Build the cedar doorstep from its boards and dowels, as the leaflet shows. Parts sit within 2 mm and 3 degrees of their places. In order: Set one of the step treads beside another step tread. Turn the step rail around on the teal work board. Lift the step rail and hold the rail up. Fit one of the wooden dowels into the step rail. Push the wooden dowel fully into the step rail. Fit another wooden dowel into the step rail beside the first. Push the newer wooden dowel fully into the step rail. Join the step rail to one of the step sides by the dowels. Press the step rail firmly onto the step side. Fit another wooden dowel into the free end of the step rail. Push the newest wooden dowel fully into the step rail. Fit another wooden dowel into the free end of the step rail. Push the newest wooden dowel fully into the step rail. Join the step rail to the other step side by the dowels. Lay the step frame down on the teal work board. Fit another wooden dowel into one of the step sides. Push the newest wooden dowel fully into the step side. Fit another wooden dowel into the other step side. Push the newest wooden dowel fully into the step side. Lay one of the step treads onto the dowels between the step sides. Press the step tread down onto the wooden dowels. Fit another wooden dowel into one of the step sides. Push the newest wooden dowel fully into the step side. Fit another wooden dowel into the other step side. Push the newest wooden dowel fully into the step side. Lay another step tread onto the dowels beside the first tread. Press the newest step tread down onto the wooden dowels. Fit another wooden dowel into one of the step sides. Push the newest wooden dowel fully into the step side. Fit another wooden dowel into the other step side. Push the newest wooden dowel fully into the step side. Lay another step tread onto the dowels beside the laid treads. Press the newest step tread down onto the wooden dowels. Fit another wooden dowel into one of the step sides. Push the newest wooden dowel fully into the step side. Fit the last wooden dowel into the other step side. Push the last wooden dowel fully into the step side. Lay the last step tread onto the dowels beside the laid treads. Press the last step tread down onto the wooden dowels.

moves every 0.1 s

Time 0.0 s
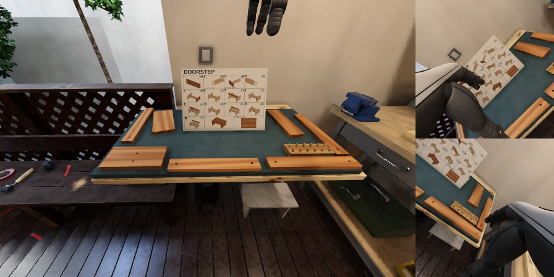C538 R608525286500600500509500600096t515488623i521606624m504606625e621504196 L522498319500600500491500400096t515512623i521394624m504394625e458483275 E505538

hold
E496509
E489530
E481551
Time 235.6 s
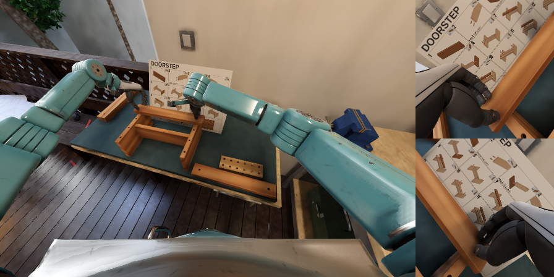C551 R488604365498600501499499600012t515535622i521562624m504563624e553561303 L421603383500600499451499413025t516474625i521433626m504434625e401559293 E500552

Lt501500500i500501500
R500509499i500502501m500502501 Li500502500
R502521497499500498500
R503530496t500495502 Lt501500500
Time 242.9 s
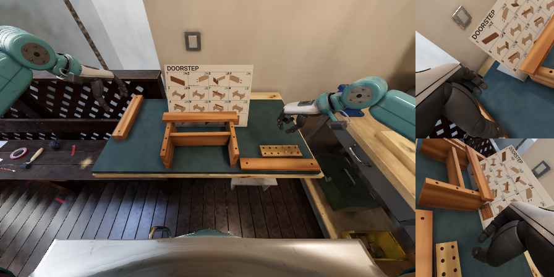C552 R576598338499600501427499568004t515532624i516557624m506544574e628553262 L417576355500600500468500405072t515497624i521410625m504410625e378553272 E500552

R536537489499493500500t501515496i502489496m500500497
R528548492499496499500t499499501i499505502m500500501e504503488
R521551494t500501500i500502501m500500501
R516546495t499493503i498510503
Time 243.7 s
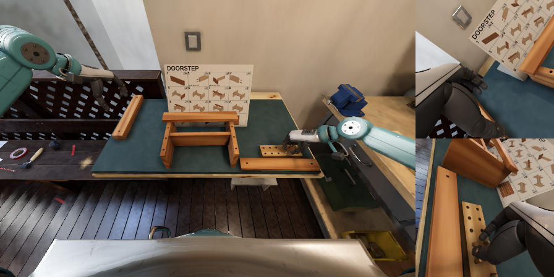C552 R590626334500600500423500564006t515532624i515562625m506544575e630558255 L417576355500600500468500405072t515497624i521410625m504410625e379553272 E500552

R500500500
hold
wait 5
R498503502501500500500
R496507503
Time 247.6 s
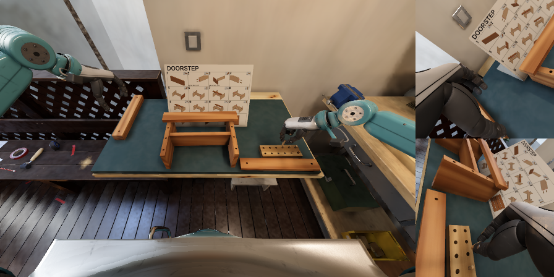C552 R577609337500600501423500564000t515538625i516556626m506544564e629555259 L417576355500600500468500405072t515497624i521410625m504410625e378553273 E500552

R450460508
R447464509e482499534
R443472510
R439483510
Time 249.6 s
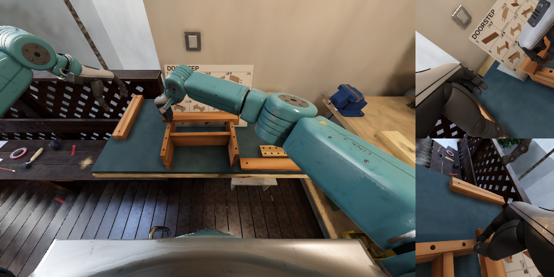C552 R459600356500600501423500564000t515538625i516556626m506544564e540551303 L418576355500600500468500405072t515497624i521410625m504410625e379553272 E500552

R499503501
L500500500
hold
hold
R498502497
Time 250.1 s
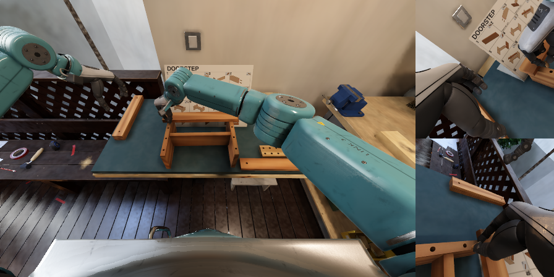C552 R459601356500600501423499564000t515538625i516556626m506544564e539551303 L417576355500600500468500405072t515497624i521410625m504410625e379553272 E500552

R496503494
R496503493
R497503495
R498504498
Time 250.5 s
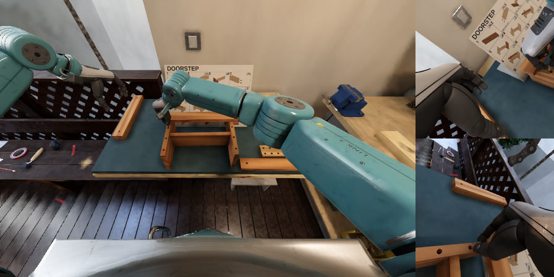C552 R457602354500600501423499564000t515538625i516556626m506544564e539552303 L417576355500600500468500405072t515497624i521410625m504410625e379553273 E500552

R499504500
R500504501
R500503501
R499502501
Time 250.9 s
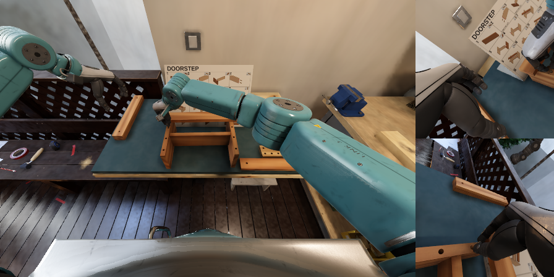C552 R457604354500600501423499564000t515538625i516556626m506544564e539553302 L418576355500600500468500405072t515497624i521410625m504410625e379553273 E500552

hold
hold
hold
hold
R501501500
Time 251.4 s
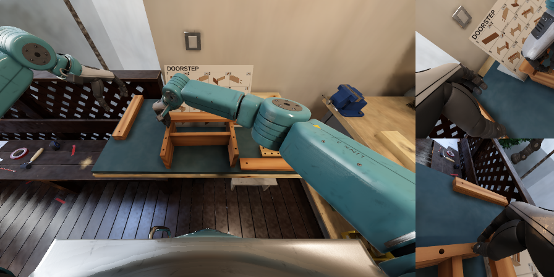C552 R457604354500600501423499564000t515537625i516555626m506544564e538553302 L417576355500600500468500405072t515497624i521410625m504410625e379553273 E500552

R501502500
hold
R501503500t501506498i501495498
Rt500502499i500498499
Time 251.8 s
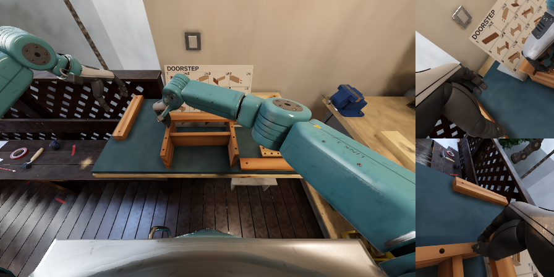C552 R457605354500600501423499564000t515537625i516555626m506544564e539553302 L417576355500600500468500405072t515497624i521410625m504410625e379553273 E500552

Rt500499500i500501500
Rt500498500i500501500
Rt500498500i500502500
Rt500497500i500502500
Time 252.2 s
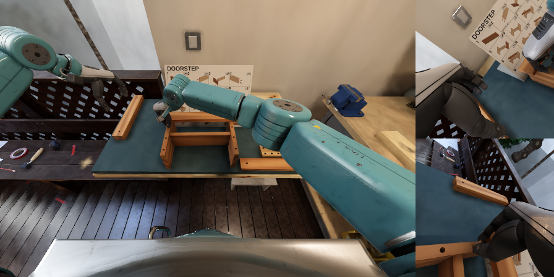C552 R457605354500600501423499564000t515536625i516557626m506544564e539553302 L417576355500600500468500405072t515497624i521410625m504410625e379553272 E500552

Rt500495500i499506500m500500502
Rm500499505
Ri499503500m500499504
Rt500499500m500498505
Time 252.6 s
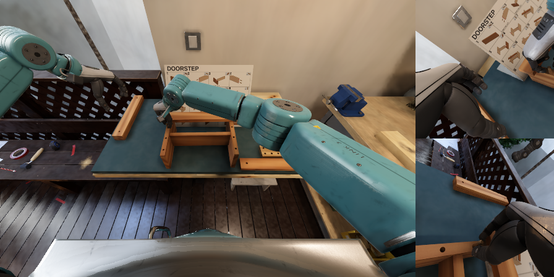C552 R457605354500600501423499564007t515531625i515562626m507544567e539553302 L417576355500600500468500405072t515497624i521410625m504410625e379553273 E500552

Rm500498504
hold
Rm500500502
R500499499t500501500
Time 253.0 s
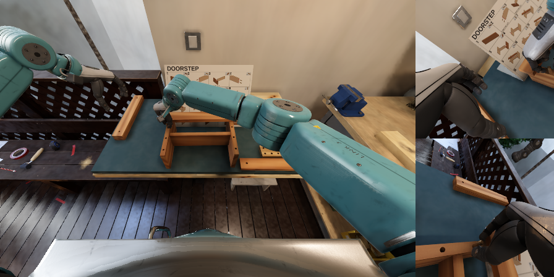C552 R457605354500600501423499564007t515531625i515563626m507541571e539553302 L417576355500600500468500405072t515497624i521410625m504410625e379553273 E500552

R500498499m500501501
R501493500m500501501
R502489499m500501501
R506491495m500501501
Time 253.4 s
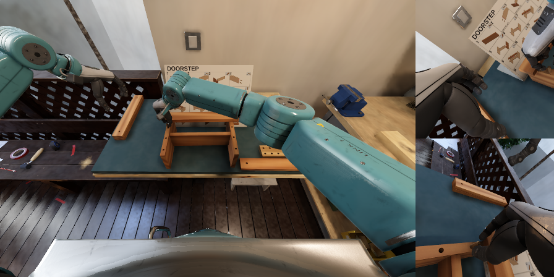C552 R458602353500600501423499564006t515532625i515562626m507543573e540552303 L418576355500600500468500405072t515497624i521410625m504410625e379553272 E500552

R510497492m500501501
R509504494m499501501 L500500500
R505508497
R502512498
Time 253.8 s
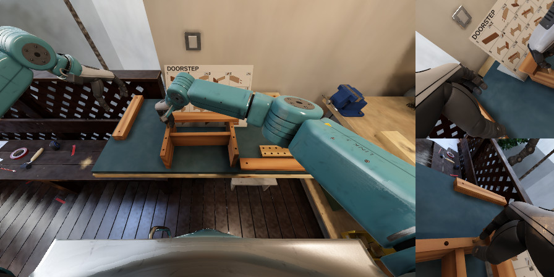C552 R460602351499600502423498564008t515532625i515565626m506544574e545553304 L417576355500600500468500405072t515497624i521410625m504410625e379553273 E500552

R502515499i501497499
R502517499
R502519499i501496499
R502522498
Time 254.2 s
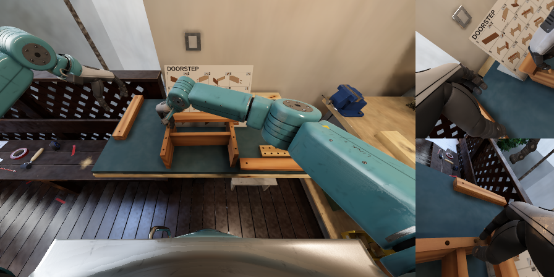C551 R460604352498600503423496564007t515532625i515563625m506544574e545555304 L417576355500600500468500405072t515497624i521410625m504410625e378553273 E500552

R503524498
R503526498
R503527497
R504526497
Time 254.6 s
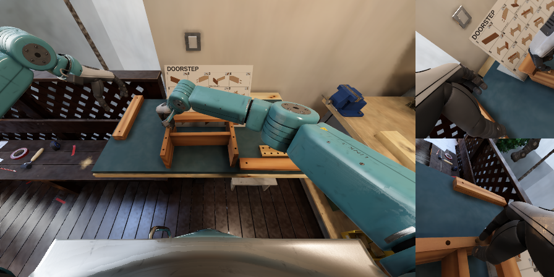C551 R459606353496600504423495564006t515532625i516561624m506544574e545556304 L417576355500600500468500405072t515497624i521410625m504410625e378553273 E500552

hold
Ri500499501
hold
Ri500500502
hold
R504523496
R504514496i500501502e498500500
R505504496i500501501e500494502
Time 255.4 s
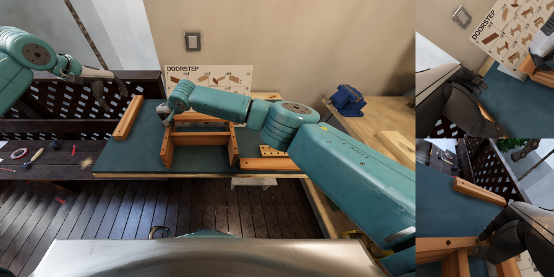C551 R460606352497600504423495564007t515531625i515562626m506544574e545555304 L417576355500600500468500405072t515497624i521410625m504410625e378553273 E500552

R507492497
R511480498
R522477498i500498499e523484507
R535483498e538487506
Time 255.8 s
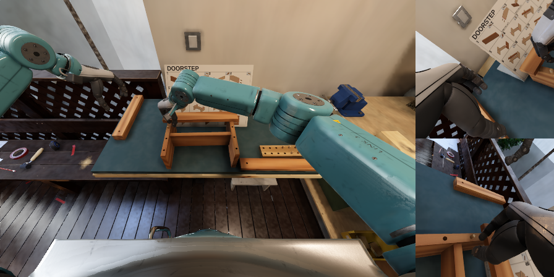C551 R465599351500600502423499564007t515531625i516562626m506544574e551550306 L417576355500600500468500405072t515497624i521410625m504410625e379553273 E500552

R548490497e548494504
R557493496e557498499
R562496496e559498494
R563499496
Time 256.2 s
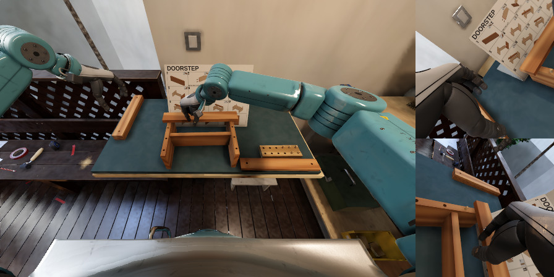C552 R488596349500600502423499564006t515532625i515562626m506544574e574549305 L417576355500600500468500405072t515497624i521410625m504410625e379553272 E500552

R563500495
R564501495
R564501496
R564501496
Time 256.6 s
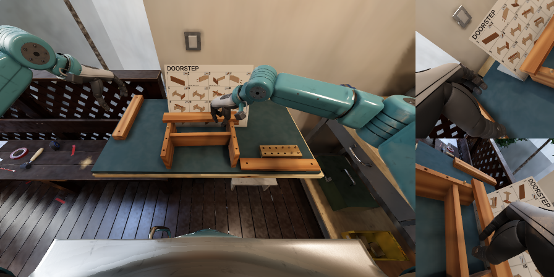C552 R516596347499600501423499564006t515532625i515562626m506544574e598549296 L417576355500600500468500405072t515497624i521410625m504410625e379553272 E500552

R563500496499500499500e544494470
R563500495e540493468
R563501495499500500500e536496466
R563501496e532497465
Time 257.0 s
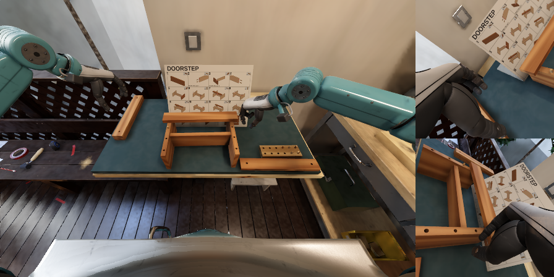C552 R543596345500600501423499564006t515532625i515562626m506544574e616547282 L417576355500600500468500405072t515497624i521410625m504410625e379553272 E500552

R563501496e527495467
R562502496e523495468
R558511496e518499471
R552521497499500499500e512502478
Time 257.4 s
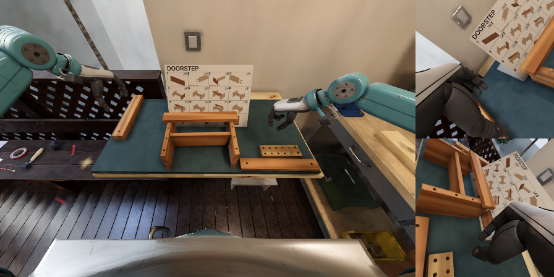C552 R569598343499600501423499564006t515532625i515562626m506544574e626546268 L417576355500600500468500405072t515497624i521410625m504410625e379553273 E500552

R543535497
R534546498
R526549498
R521545498
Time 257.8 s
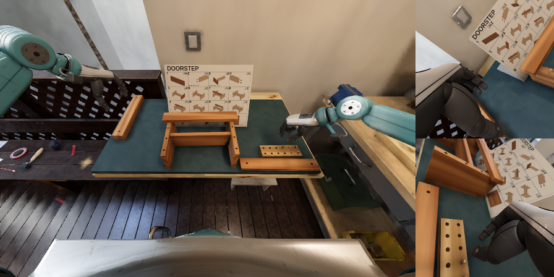C552 R584612342500600500423500564006t515532625i515562626m506544574e628550263 L417576355500600500468500405072t515497624i521410625m504410625e379553272 E500552

R515534499
R509523499
R504511500
hold
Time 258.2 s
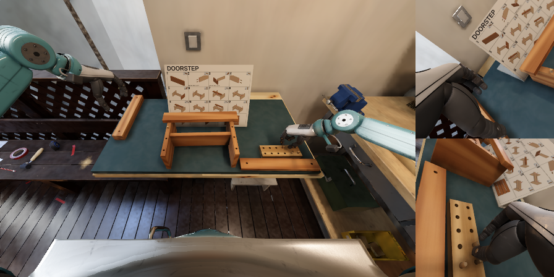C552 R590626341500600500423500564006t515532625i515562626m506544574e627554263 L417576355500600500468500405072t515497624i521410625m504410625e379553272 E500552

hold
hold
R498503502
R497507503
R497509503
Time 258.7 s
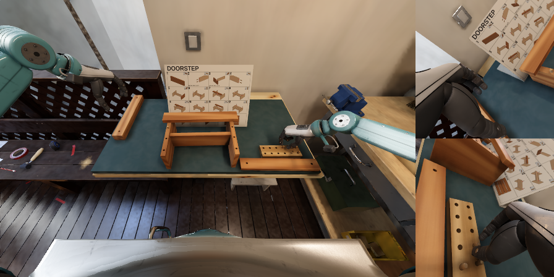C552 R589628342500600500423500564006t515532625i515562626m506544574e627555264 L417576355500600500468500405072t515497624i521410625m504410625e379553273 E500552

R499509501
R500506500
hold
hold
Rt500504500i500496500
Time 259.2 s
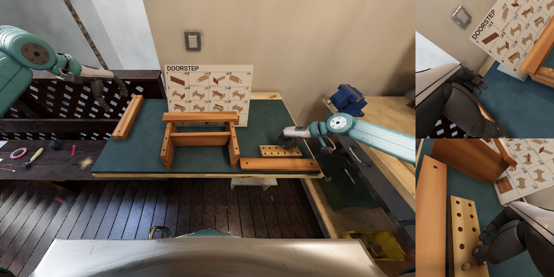C552 R589630342500600500423500564006t515532625i515562626m506544574e626556265 L417576355500600500468500405072t515497624i521410625m504410625e379553273 E500552

Rt500506500i501494500
Ri501493500
Rt500506500i501493500
Rt500502499i500496499
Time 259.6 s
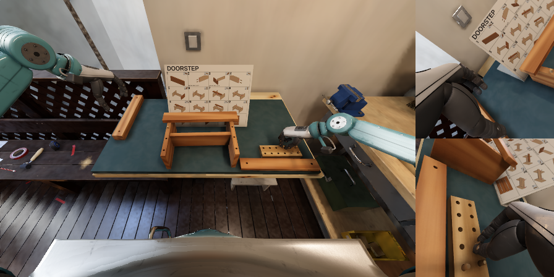C552 R589630342500600500423500564000t515536625i516556627m506544574e626556265 L417576355500600500468500405072t515497624i521410625m504410625e379553273 E500552

Rt501505498i501494498
Rt501508497i501492497m501500497
Rt501509497
Ri501492497m500500497
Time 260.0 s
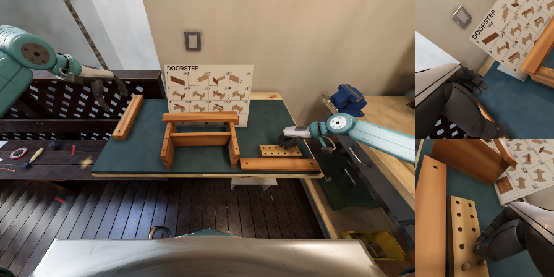C552 R589630342500600500423500564000t515537624i516555626m506544572e626556265 L417576355500600500468500405072t515497624i521410625m504410625e379553272 E500552

Rm500500497
Rm500500497
R500499500
R500496500m500500497
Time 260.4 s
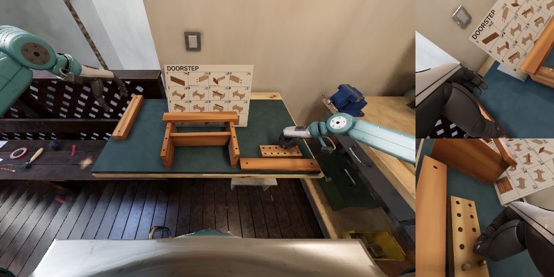C552 R588629342500600500423500564000t515537624i516555626m506544568e626556265 L417576355500600500468500405072t515497624i521410625m504410625e379553272 E500552

R500492500
R500491500
R500491500m500500497
R500489500
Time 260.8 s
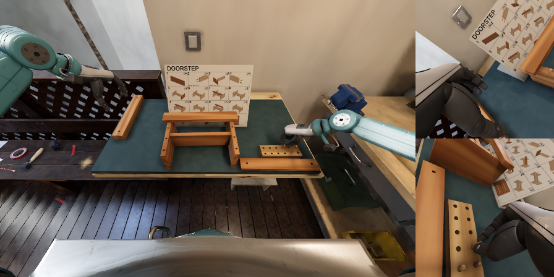C552 R588626342500600500423500564000t515537624i516555626m506544565e627555264 L417576355500600500468500405072t515497624i521410625m504410625e379553273 E500552

R500486500
R497479501500500501500e503489499
R493470502
R485460504
